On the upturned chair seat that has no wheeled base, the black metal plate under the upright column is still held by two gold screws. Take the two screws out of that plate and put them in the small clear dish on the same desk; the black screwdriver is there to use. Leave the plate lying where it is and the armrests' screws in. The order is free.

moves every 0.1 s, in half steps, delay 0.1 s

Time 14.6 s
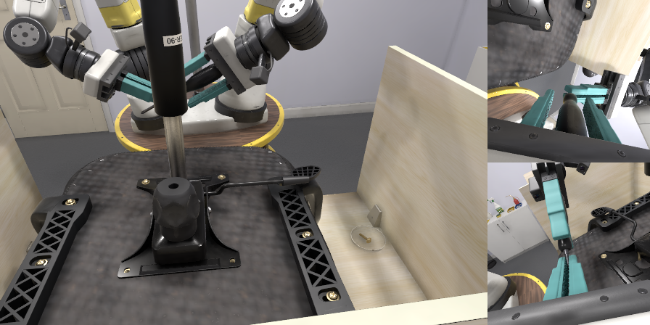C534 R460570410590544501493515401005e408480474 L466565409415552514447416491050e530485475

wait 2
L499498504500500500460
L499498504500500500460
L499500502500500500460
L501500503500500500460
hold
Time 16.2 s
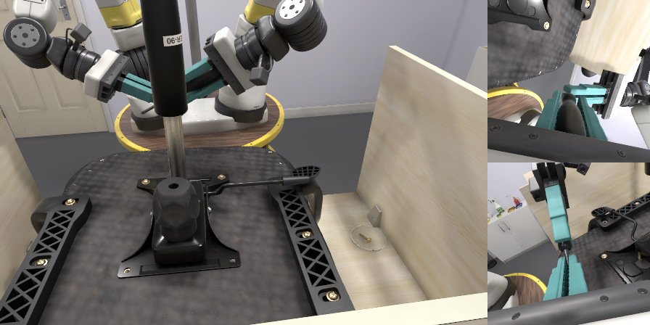C534 R460570410590544501493515401005e408480473 L466565409415551513448415490027e530485475

R499498504500500500540
R499498504500500500540
R499498502500500500529 L499498502
hold
hold
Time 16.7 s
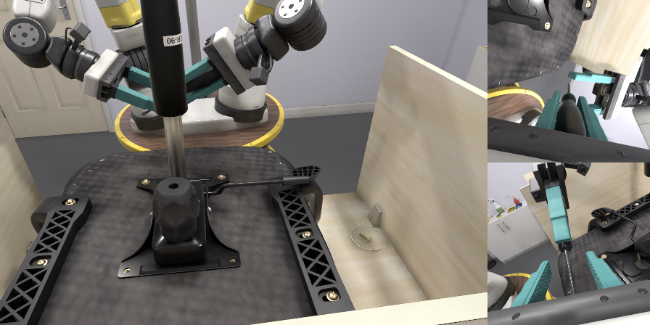C534 R460570410590544501493515401070e408480474 L466565409415552513447416490027e530485475

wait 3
R492498504
R476494502
R455486501
R437480499497502501500
R435482492496510501500 L499498502496502499500
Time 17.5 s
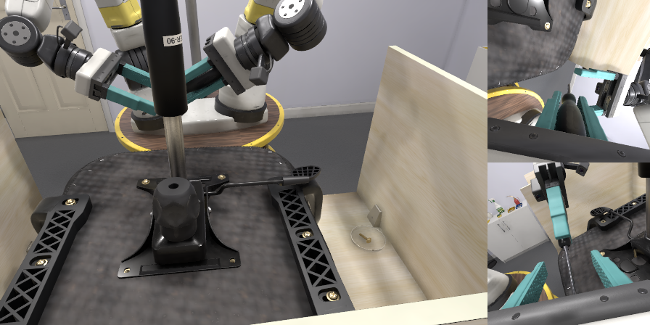C534 R455569410590544500493515401074e407480474 L466565409415551513447416490027e530485475

R445488481491522501500 L497496501492506497500
R461494471489528500500 L496494501485510495500
R473498469487530502500 L496494499479514493500
R478500467485532501500 L494492498474518491500
R480500467485532501500 L494490498472520490500
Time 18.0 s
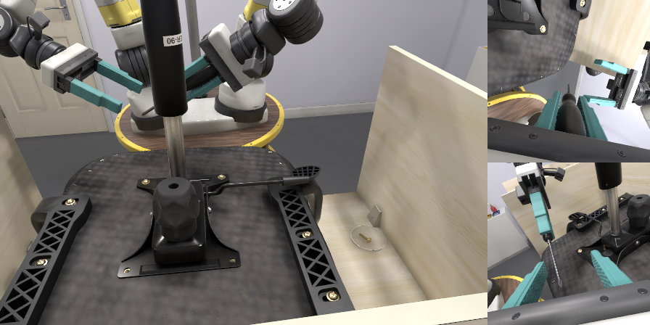C534 R442566404587544479474507404074e402480483 L465564409418556514444417503027e528484476

R478500471487530502500 L492490497470520489500
R481498476489526502500 L492492497470520489500
R485498482491520501500e486504527 L492492497470522489500
R488498485494514500500 L493492495472522488500
R493498491496510501500 L493492495472524488500
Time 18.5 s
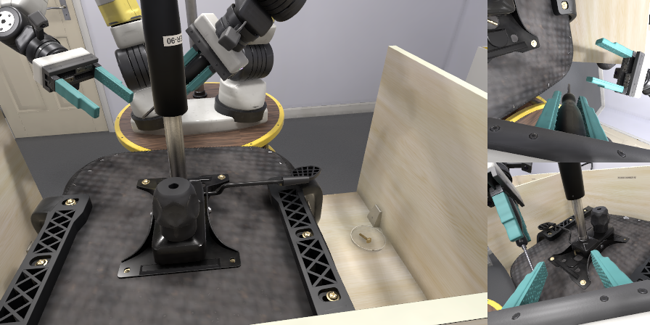C534 R436566396578541453451496413074e398481493 L463562407427567512440428536027e524482479

L493494495474524489500
L491494495474524489500
L490494492475524487500
L492494493475526487500
L491496495477526488500
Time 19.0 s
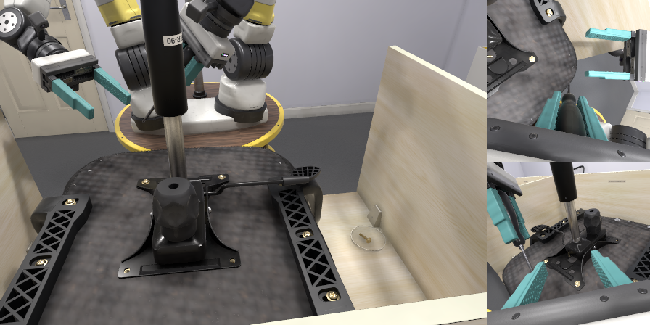C534 R435566395576540449447494416074e398481494 L461561405438578510445448565027e522481480

L491496495478526486500
L490496492478528486500
L491498490478528486500
L491500490479528486500
L489500490481528487500
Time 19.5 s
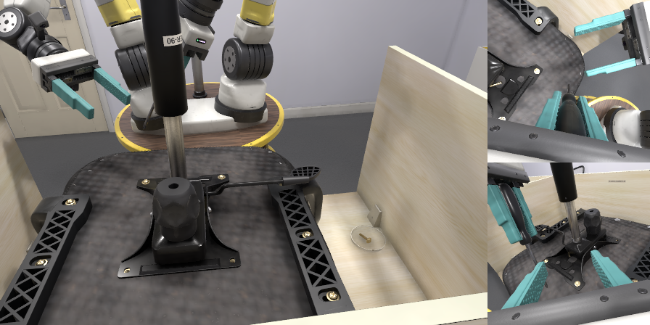C534 R435566395576540449447494416074e398481494 L458561402451587507460470587027e520481479

L489502490482530485500
L491504488482530485500
L489504488484530486500
L489504488484530486500e503510467
L490504486484530484500
